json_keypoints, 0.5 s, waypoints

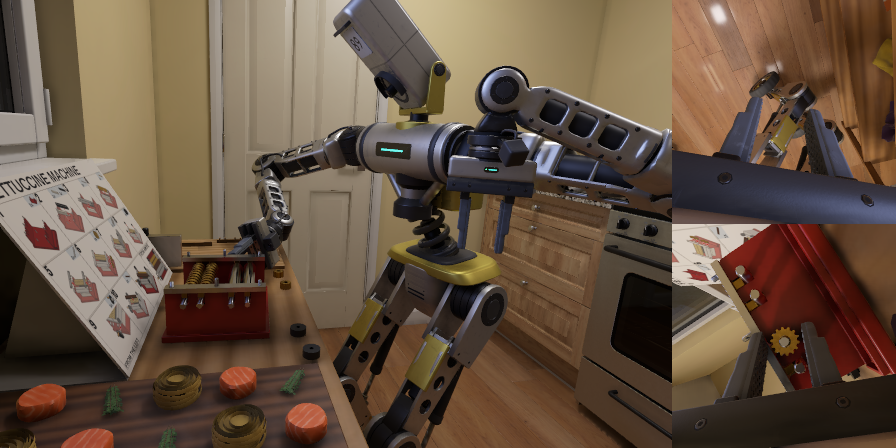R 442 -71 71, 74 65 -17, -32 12 -94, 32. L 220 340 197, 0 0 -100, 64 -77 0, 40. Base. Camera 709 703 341, -53 -82 -22, -84 54 5
{"right": {"points": [352.7, -148.8, 91.0, 450.0, -74.0, 95.5, 433.4, -67.8, 46.3]}, "left": {"points": [219.8, 340.3, 317.1, 239.2, 317.1, 197.2, 201.0, 362.8, 197.0]}, "base": [0.0, 0.0, 0.000]}

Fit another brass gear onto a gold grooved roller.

{"right": {"points": [341.2, -163.4, 94.4, 436.7, -86.7, 97.0, 421.1, -81.4, 50.7]}, "left": {"points": [219.8, 340.3, 317.1, 239.1, 317.2, 197.2, 200.9, 362.8, 197.0]}}
